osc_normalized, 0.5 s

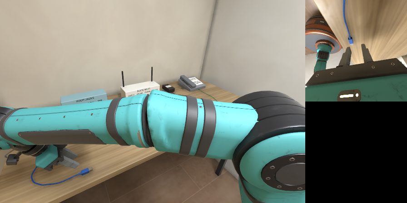R 687 276 68, -11 -45 -89, 96 -26 1, 32. Camera 280 341 498, 55 -66 -51, -76 -65 2

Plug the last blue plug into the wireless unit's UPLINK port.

[-0.030, 0.011, -0.018, 0.010, -0.005, -0.039, 0.42]
